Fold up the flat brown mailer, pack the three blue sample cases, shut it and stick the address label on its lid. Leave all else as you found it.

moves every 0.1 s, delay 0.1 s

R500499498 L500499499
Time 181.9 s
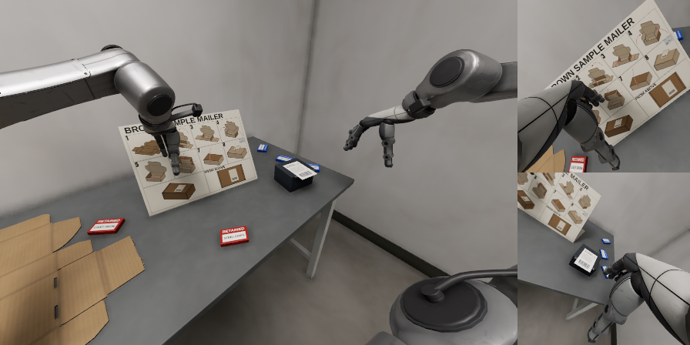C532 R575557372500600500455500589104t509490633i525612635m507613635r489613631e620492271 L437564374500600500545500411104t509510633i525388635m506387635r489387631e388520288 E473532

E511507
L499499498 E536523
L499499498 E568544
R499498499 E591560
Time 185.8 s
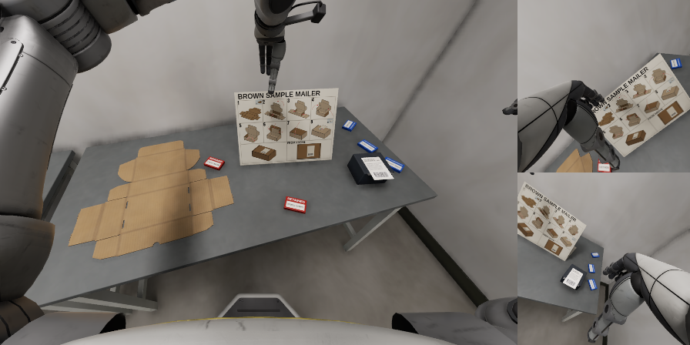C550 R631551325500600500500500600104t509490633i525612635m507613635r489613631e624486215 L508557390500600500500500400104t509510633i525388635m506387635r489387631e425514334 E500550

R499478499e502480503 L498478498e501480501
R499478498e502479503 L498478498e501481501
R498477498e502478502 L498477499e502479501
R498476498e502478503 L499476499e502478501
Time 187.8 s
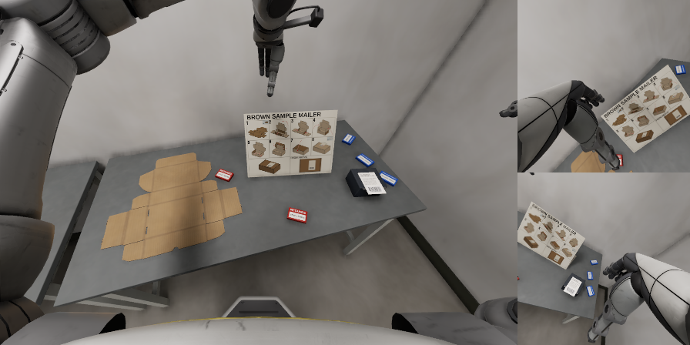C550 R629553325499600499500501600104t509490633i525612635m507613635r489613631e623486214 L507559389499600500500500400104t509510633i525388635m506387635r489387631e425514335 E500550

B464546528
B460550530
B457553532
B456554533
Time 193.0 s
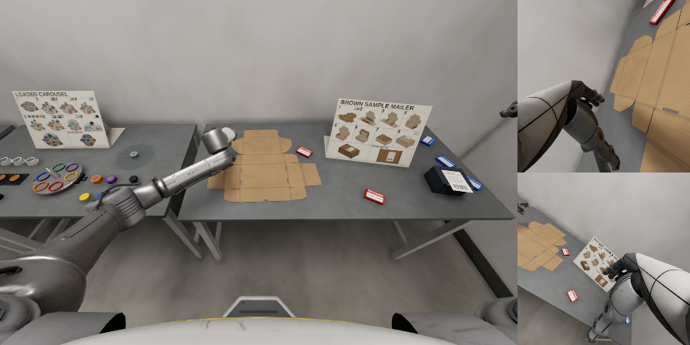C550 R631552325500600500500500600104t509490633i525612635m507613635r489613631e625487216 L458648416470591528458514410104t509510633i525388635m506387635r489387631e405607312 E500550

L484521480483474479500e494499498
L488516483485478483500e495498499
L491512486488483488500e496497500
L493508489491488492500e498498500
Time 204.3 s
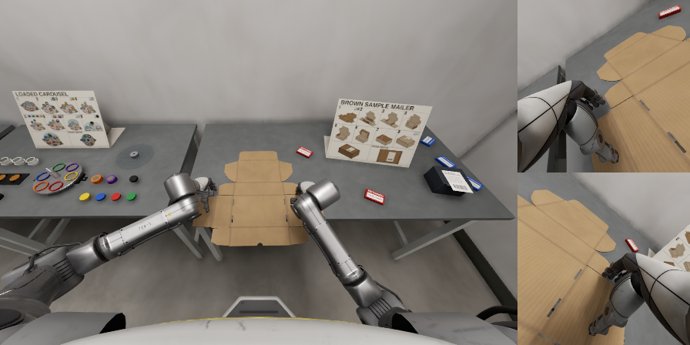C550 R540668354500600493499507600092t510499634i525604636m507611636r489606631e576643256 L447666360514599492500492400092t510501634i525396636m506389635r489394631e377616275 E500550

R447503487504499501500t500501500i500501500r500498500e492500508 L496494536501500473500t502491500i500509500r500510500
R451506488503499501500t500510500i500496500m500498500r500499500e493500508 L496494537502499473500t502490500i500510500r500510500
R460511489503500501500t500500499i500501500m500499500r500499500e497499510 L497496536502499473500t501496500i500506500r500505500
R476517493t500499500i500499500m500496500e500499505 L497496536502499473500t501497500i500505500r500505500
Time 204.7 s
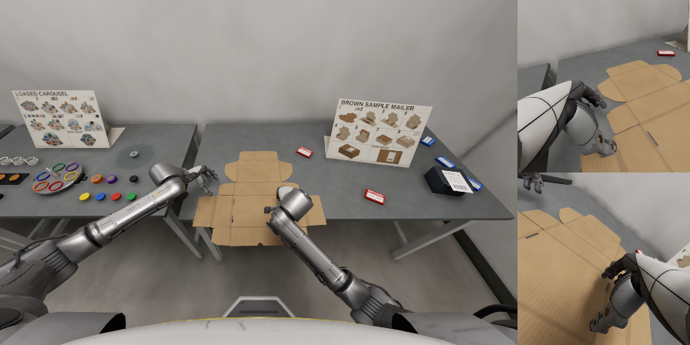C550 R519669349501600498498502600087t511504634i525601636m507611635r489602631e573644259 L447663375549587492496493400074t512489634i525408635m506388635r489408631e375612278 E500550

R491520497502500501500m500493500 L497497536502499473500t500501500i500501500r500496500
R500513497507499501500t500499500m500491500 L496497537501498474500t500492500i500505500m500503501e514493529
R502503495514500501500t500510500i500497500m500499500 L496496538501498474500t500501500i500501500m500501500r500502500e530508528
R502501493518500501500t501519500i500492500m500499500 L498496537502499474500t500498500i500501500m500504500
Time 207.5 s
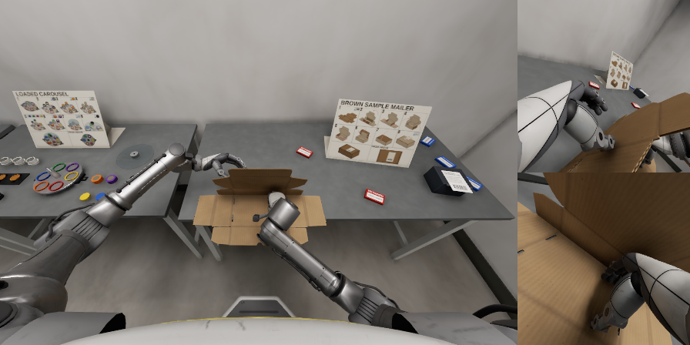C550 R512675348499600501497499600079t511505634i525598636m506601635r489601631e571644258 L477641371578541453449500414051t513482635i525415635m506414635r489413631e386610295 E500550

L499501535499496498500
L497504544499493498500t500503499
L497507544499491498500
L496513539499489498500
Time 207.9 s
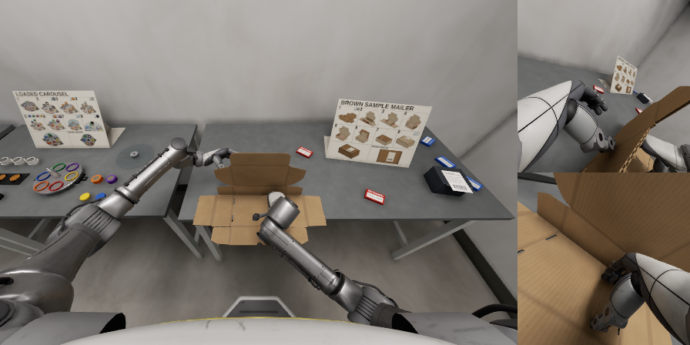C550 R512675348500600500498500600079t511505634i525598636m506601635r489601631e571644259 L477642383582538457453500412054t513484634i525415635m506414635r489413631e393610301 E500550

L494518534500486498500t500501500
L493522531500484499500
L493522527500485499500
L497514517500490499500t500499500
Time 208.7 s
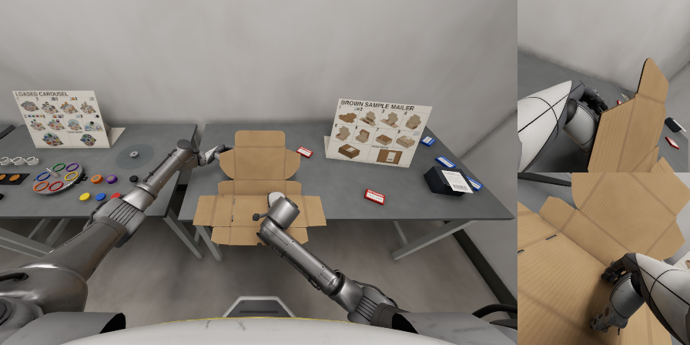C550 R512675348500600500498500600079t511505634i525598636m506601635r489601631e571644258 L473653403592534479478500403054t513485634i525415635m506414635r489413631e405613306 E500550

hold
L502499500
Lt500499501e500496504
L502498500
hold
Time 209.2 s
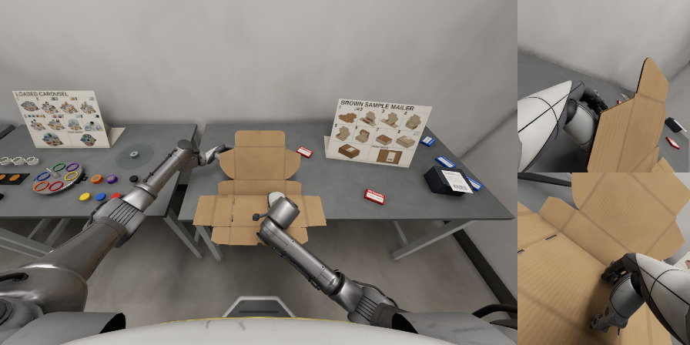C550 R512675348500600500498500600079t511505634i525598636m506601635r489601631e571644258 L474653403592534479478500403053t513484634i525415635m506414635r489413631e404612307 E500550

hold
hold
R502497498t501511500i500493500m500499501r500494500e503499503 Lt500500499
R506489499t501523499i499486500m500495501
R524488504t502534495i499480499m500491500
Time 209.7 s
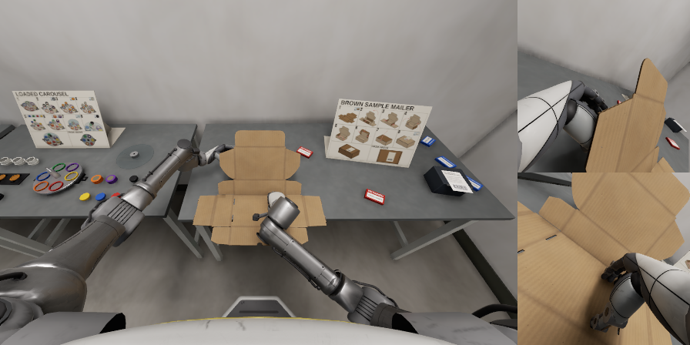C550 R512675347500600500498500600076t511507634i525597636m506602635r489599631e571644259 L474653403592534479478500402052t513483635i525415635m506414635r489413631e404612307 E500550

R543493507500501500500t499491500i500504500m500495500
R544497507
R525498504
hold
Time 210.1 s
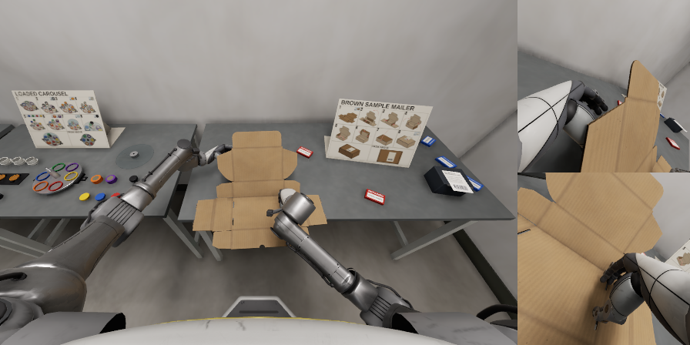C550 R525672350500600500498500600063t513514634i525592636m506594635r489595631e580642257 L474652403592534479478500402053t513483634i525415635m506414635r489413631e404612306 E500550

hold
R500499499
hold
hold
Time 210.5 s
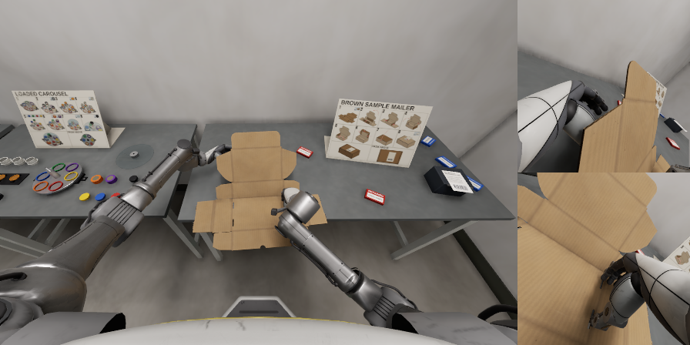C550 R527672350500600500499500600071t511507634i525595636m506595635r489595631e581642257 L474653403592534479478500402053t513483634i525415635m506414635r489413631e404612306 E500550

R511500501
R526500505501501500500 L499499498
R541500508
R551499510501501500500
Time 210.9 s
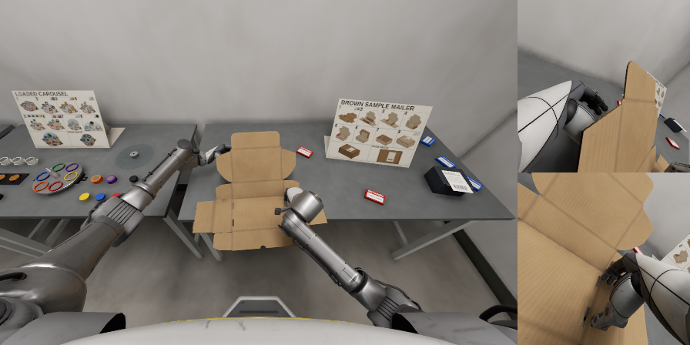C550 R532672351500600500499500600071t511507634i525595636m506595635r489595631e584642257 L474653403592534479478500402053t513483634i525415635m506414635r489413631e404612306 E500550

R555498511501501500500e536487498
R555498510
R540504507
R518512503
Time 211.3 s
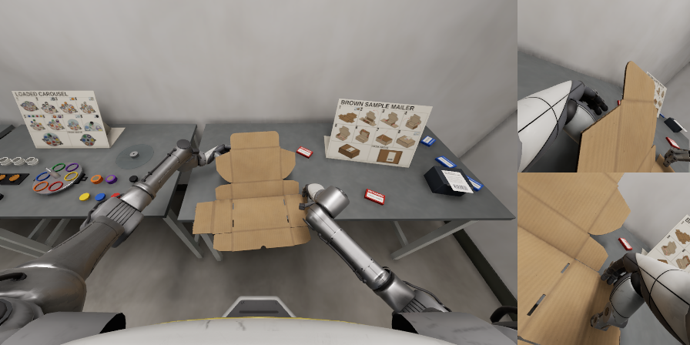C550 R553671356500600501500499600071t511507634i525595636m506595635r489595631e597637255 L473653403592534479478500402053t513483634i525415635m506414635r489413631e403612306 E500550

R503517500
R499518499
R499516498t500501500 L504489495500506501500
R500516497 L511475491501514503500t500501500
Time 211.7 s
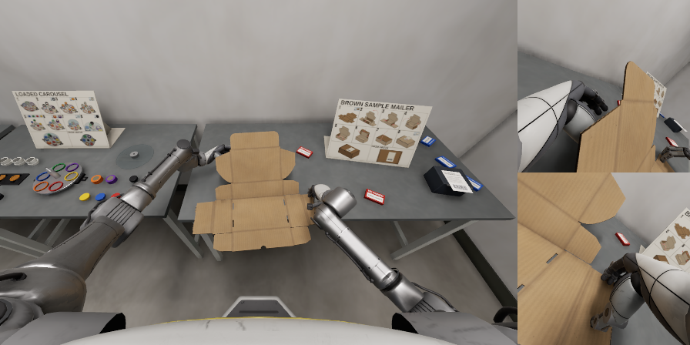C550 R558675358500600501500499600073t511506634i525595636m506594635r489595631e600636255 L473653403592534479478500402053t513483634i525415635m506414635r489413631e404612306 E500550

R500516497t500502500 L513470483501518504500
R500516497501501500500 L510474474501517503500
Rt501503501m501502501 L506481466501514503500
Rt501504501 L505486462502512503500
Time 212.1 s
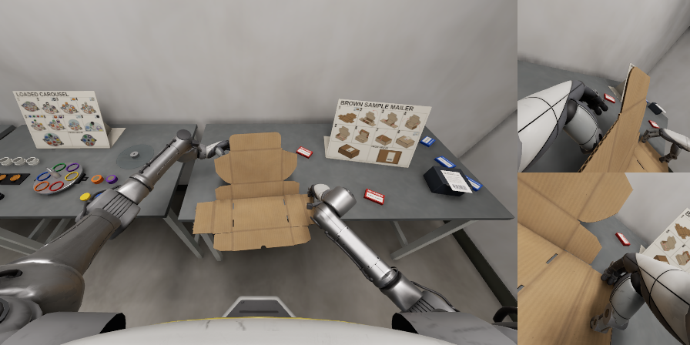C550 R558675358500600501500499600073t511505633i525594636m506593635r489595631e599636255 L477643396584538461458500409053t513484634i525415635m506414635r489413631e401608310 E500550

Rt501505501i500501500 L503495460502508503500e475501482
L502504459502503504500t500501501
Rt501505501 L502512461502499505500
Rt501506501m500503501 L503518463503496506500
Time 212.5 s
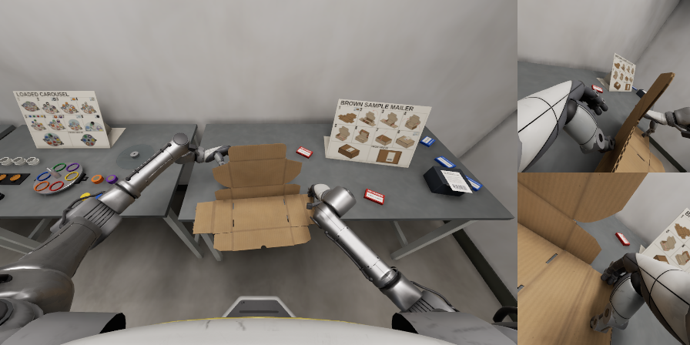C550 R558675359500600501500499600073t511505633i525594636m506594635r489595631e599636256 L478641379577544454449500414052t513483634i525415635m506414635r489413631e391608302 E500550

L504526470505493509500t500502500
Rt501506501i500500499 L504533478507490512500t500503500
Rt501506501 L505534489510489515500
Rt501507501m501503501 L506531496512490516500t499504500
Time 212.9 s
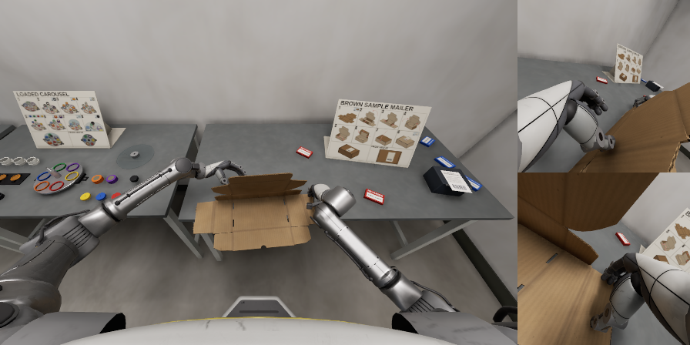C550 R558675359500600501500499600073t511506634i525595635m506594635r489595631e600636256 L479651368574557464457500410051t513482634i525415635m506414635r489413631e382610291 E500550

Ri500500501 L507520500510494512500
L505509501505497506500t499504500
Rt501508501
hold
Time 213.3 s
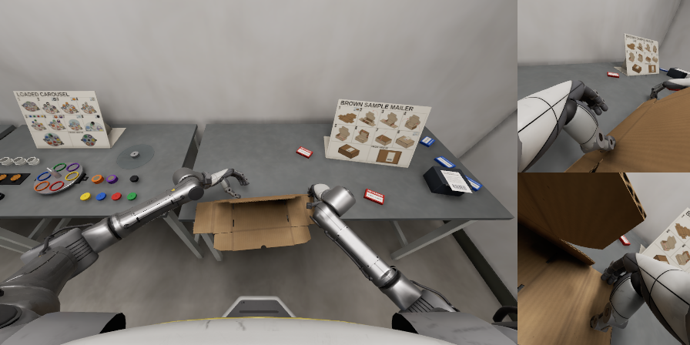C550 R558675359501600501500499600073t511506634i525595635m507594635r489595631e599636257 L480660367567571479465505407053t513484634i525415635m506414635r489413631e383615286 E500550

Rm500503502 L500502500
L500503496501497501500
L499505491503493503500
Rt501509500m501504501 L498506488504491504500
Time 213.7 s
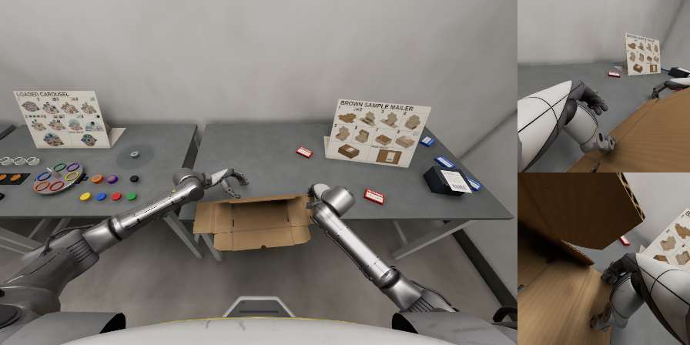C550 R558675359501600501500499600072t511505634i525594636m506594635r489595631e599636256 L480661367566572480466505406053t513483634i525415635m506414635r489413631e383616285 E500550

L497506487504491504500t499504499
Rt502509500m501504501 L498506490503493503500
L500505494t499506500
Rt502509500i500500499 Lt499509501
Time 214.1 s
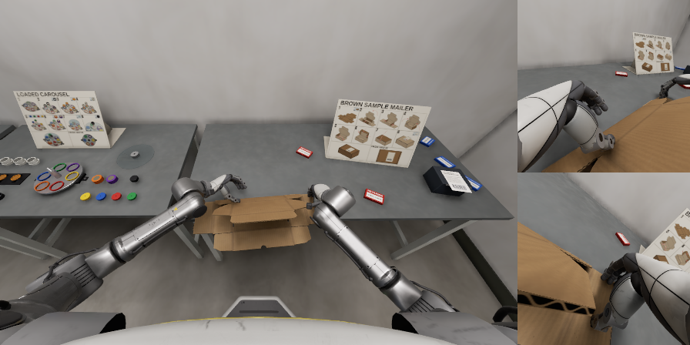C550 R558675359501600501500499600073t511506634i525595636m507595635r489595631e599636257 L478663363564576492477509403049t514480633i525415635m506414635r489413631e387625273 E500550

Rm500504502 L501504498t498510501
Rt502510501i500499500 L501505498t498511501
Rm500504502 L501505497t498512501
L501505497t498513501
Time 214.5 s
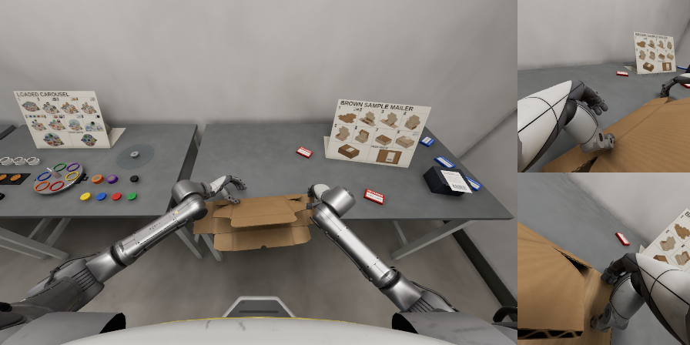C550 R558675359501600501500499600073t511506633i525595635m507595635r489595631e599636256 L478663362564576493478509403048t514479633i525415635m506414635r489413631e387626272 E500550

L502506497t498515501
Rt502511501 L502506497t497516501
L502507496t497517501
L502507496t497518501
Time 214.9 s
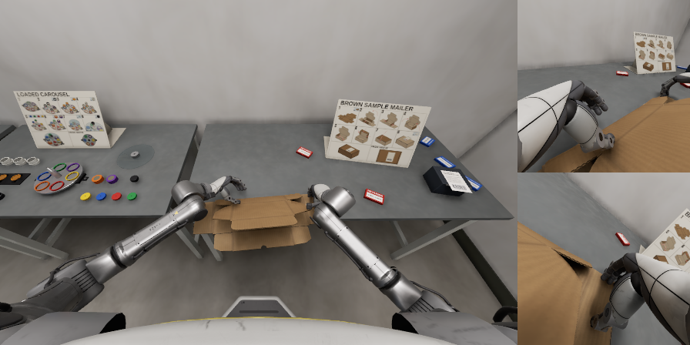C550 R558675359501600501500499600072t511506634i525594635m507595635r489595631e599636256 L479664362564576493478509403048t514479633i525415635m506414635r489413631e387626271 E500550

Rm499504501 L502508496t497519500
L502509496t497520500
L502509495t497520500
Rt502511500 L502509495t497521500
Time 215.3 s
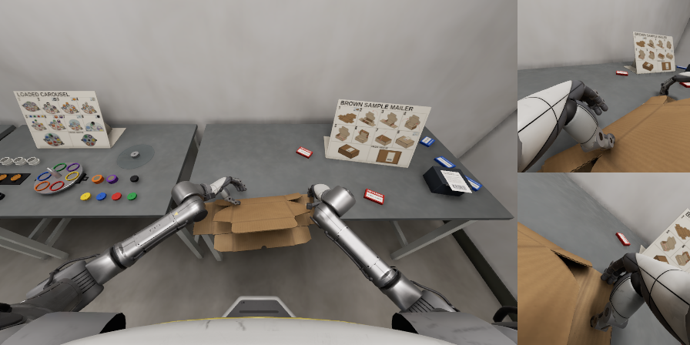C550 R558675359501600501500499600072t511507634i525594635m507595635r489595631e600636257 L479664361564576492478509403048t514479634i525415635m506414635r489413631e387626271 E500550

L502510495t496522499
Rt502512500 L502510496t496523499
Ri500501500 L502511496t496524499
Rm499503502 L502511495t496525500
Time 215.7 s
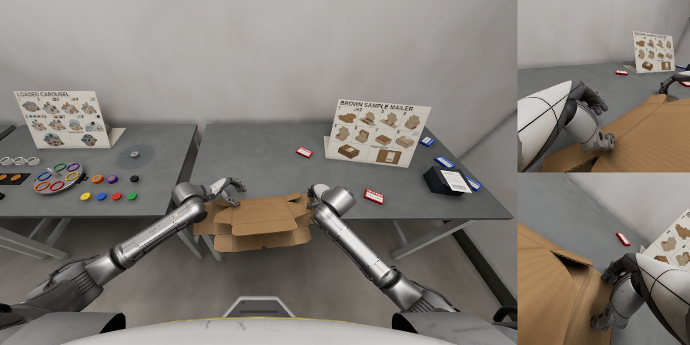C550 R558675359501600501499499600072t511507634i525594635m507595635r489595631e600636257 L479664361564576492477509403048t514479633i525415635m506414635r489413631e387626270 E500550

L502511495t496525500
L502512495
Rm498502502 L502512496
L502513495
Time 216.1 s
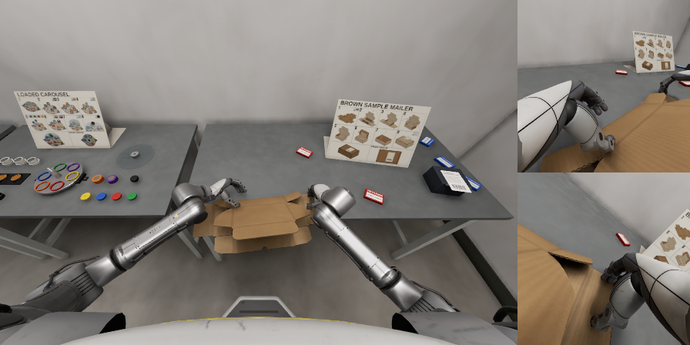C550 R558675359501600501499499600073t511507634i525595635m507596635r489595631e600636257 L479665360564576492478509403051t513481633i525415635m506414635r489413631e387627270 E500550

L502513495t496523499
L502514495
Rt502513501m498502501 L502514495t496523499
L502515495t496522499
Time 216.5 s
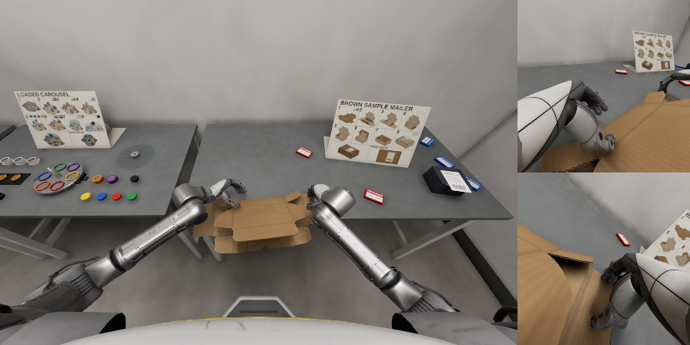C550 R558675359501600501499499600073t511507634i525595635m507596636r489595631e600636257 L479665360564576492477509403049t514480633i525415635m506414635r489413631e387627269 E500550

Rm498501501 L502515496
L502515496
Rt502512500 L502516496t497521500
Rm498500501 Lt497520500
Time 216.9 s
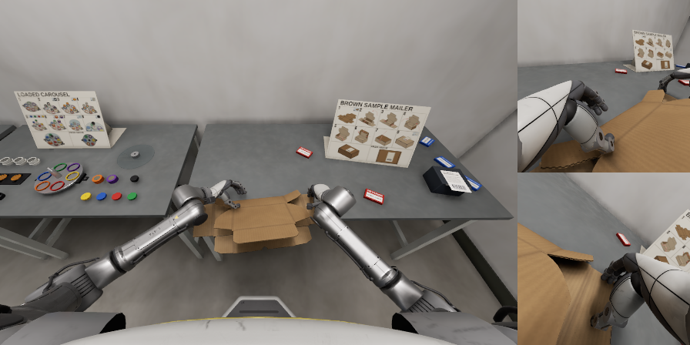C549 R558675359501600501499499600072t511507634i525595635m507596636r489595631e600636257 L479666359564576492477509403048t514479632i525415635m506414635r489413631e387627269 E500550

Lt497519500
Lt497518500
Rm498499501 Lt497517501
Lt497515501
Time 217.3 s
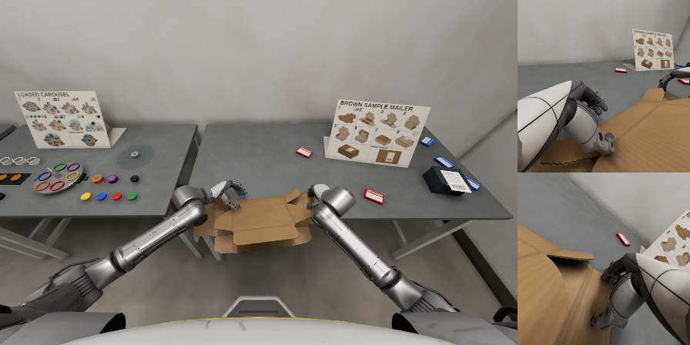C549 R558675359501600501499499600072t511507634i525595635m507596635r489595631e600636257 L479667359564576491477508403048t514479630i525415635m506414635r489413631e387627269 E500550

hold
hold
Rt502512500m498498501
hold
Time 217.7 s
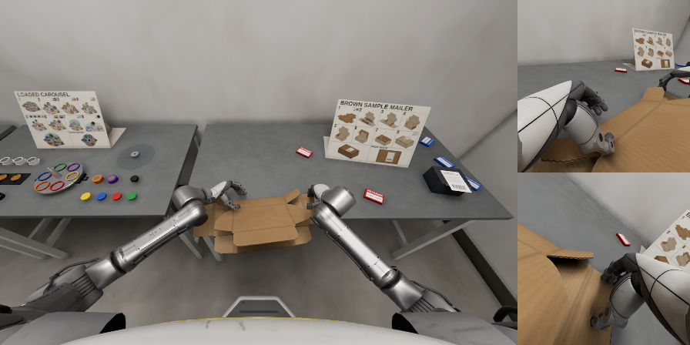C550 R558675359501600501499499600072t511507634i525595635m507596635r489595631e600636257 L479667359564576491477508403048t514479630i525415635m506414635r489413631e387627269 E500550

hold
hold
hold
Rm498498501 L501512498
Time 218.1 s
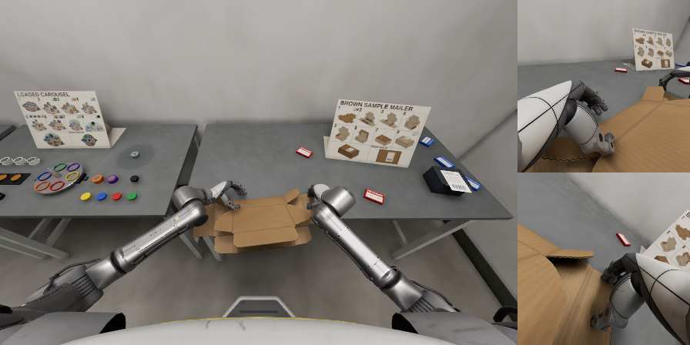C550 R558675359501600501499499600073t511507634i525595635m507596635r489595631e600636257 L479667358564576491477508403048t514479630i525415635m506414635r489413631e387627269 E500550

Rt502513500 L501513497
Rm498497500
L502514497
L502514497
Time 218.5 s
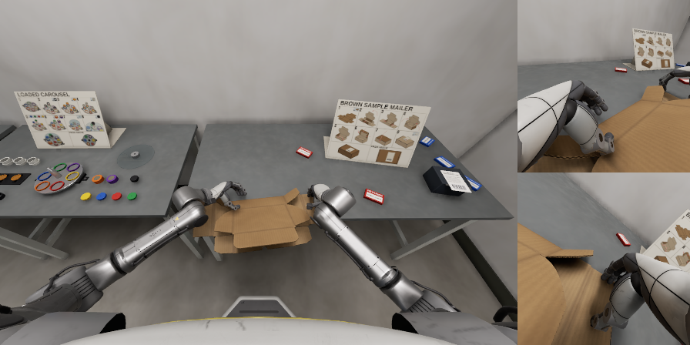C550 R558675359501600501499499600072t511507634i525595635m506596635r489595631e600636257 L479667358564576492477508403048t514479630i525415635m506414635r489413631e387628268 E500550

L502515497
Ri500499500m499497501
hold
hold
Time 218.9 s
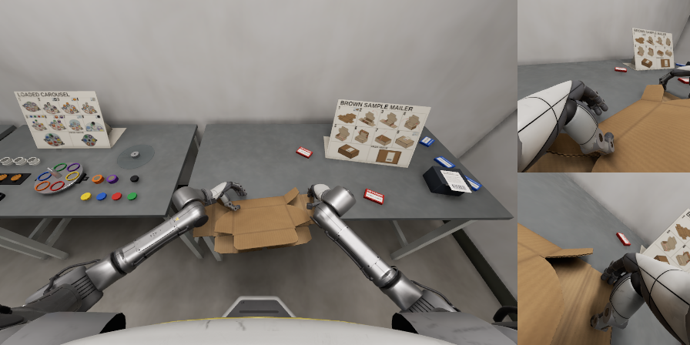C549 R558675359501600501499499600072t511507634i525595635m505595635r489595631e600636257 L479668358564576491477508403048t514478629i525415635m506414635r489413631e387628268 E500550

hold
Rm500497501
hold
Ri499500500m500496501
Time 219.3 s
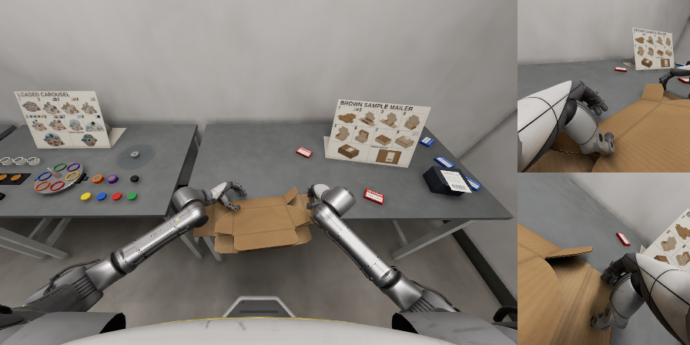C549 R558675359501600501499499600072t511507634i525595635m506595635r489595631e600636257 L479668358564576491477508403048t514478629i525415635m506414635r489413631e388628268 E500550

Rt502513500
hold
Rm500496501
Ri501500500
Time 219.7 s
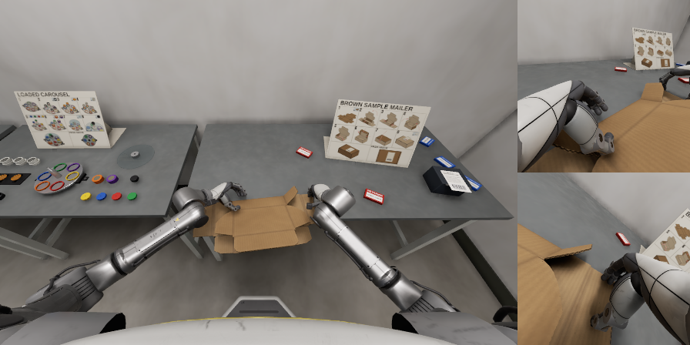C549 R558675359501600501500499600072t511507634i524595635m506595635r489595631e600636257 L479668358564576491477508403048t514479629i525415635m506414635r489413631e388628268 E500550

hold
hold
Rm501496501
Rt502514500
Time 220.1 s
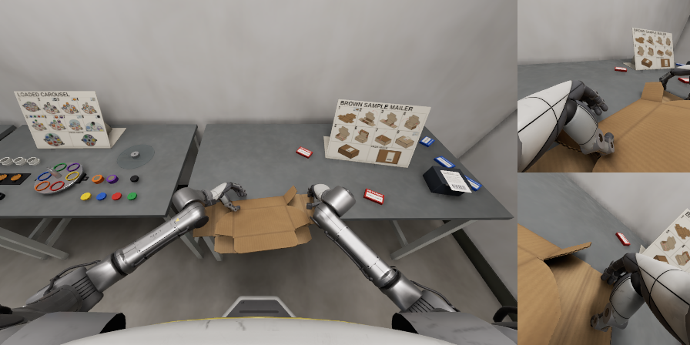C550 R558675359501600501500499600072t511507634i525595635m506595635r489595631e600636257 L479668358564576492477508403048t514479629i525415635m506414635r489413631e388628268 E500550

L501504501
L501493505
L501483512500502500500t498514502
L501477520498507500500
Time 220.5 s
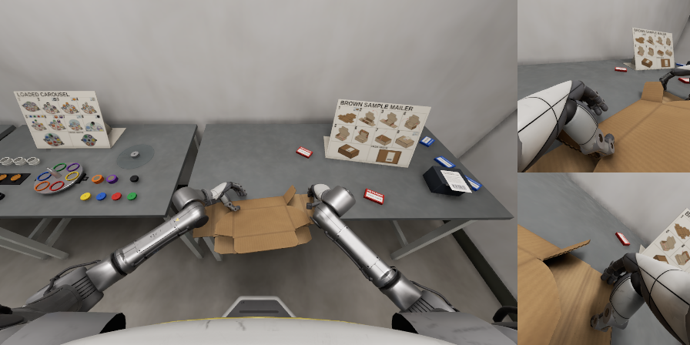C550 R558675359501600501500499600072t511506634i525595635m507595635r489595631e599636257 L479667358564576492478508403053t513484631i525415635m506414635r489413631e388628268 E500550

L501478527497511500500t499504500
L500483533495514500500t500497501
Rt502515501 L497488536495513500500t501492502
L493491537496510500500t501492502
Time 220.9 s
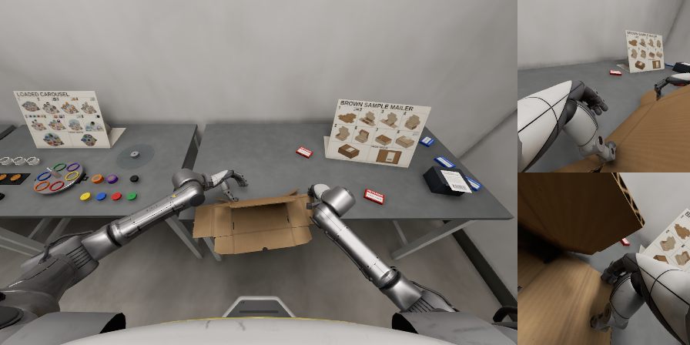C550 R558675359501600501500499600072t511506634i525595635m507595635r489595631e600636256 L479659367562576480464504407061t512491632i525415635m506414635r489413631e383615286 E500550

Rt503516501 L490495535497506500500t501496501
L488499533
Rt503517500 L490501525500501500500
Rm500498502 L495502513
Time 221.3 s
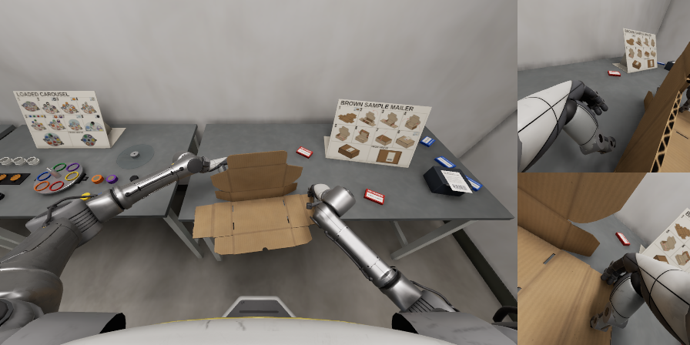C550 R558675359501600501500499600072t511506634i525595635m507594635r489595631e599636256 L475657380560574470455500411054t513484634i525415635m506414635r489413631e385604302 E500550

hold
hold
L501500500
Rt503517499
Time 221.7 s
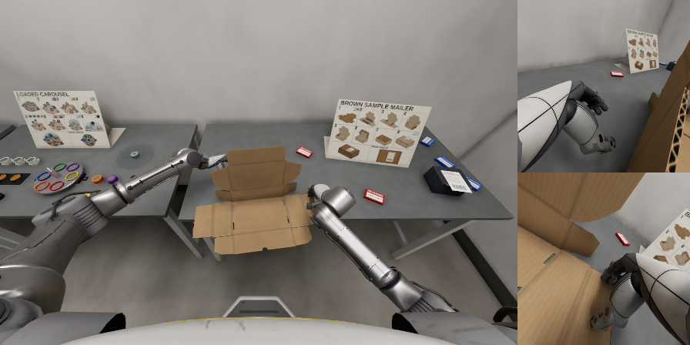C550 R558675359501600501500499600072t511506634i525595635m507594636r489595631e600636256 L474658384560574470455501411054t513484634i525415635m506414635r489413631e386603304 E500550

Rm499498501
L501502502
hold
Rm500498501
hold
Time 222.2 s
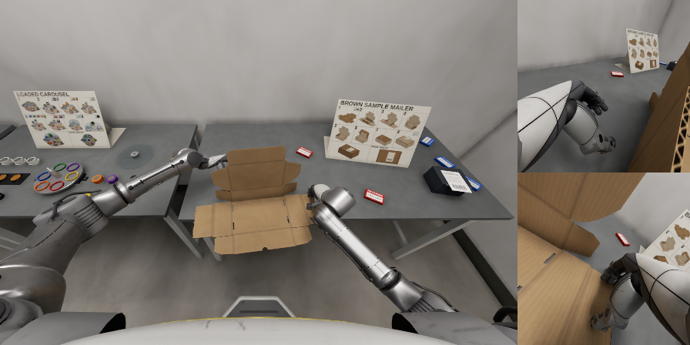C550 R558675358501600501500499600072t511506634i525595635m506595635r489595631e600636256 L474658384560574470455501411054t513484634i525415635m506414635r489413631e387603304 E500550

hold
Rt503518500 Le502504498
Rm500498500 Le507514493
Le512522489
Le516525488
L501501500e515521490
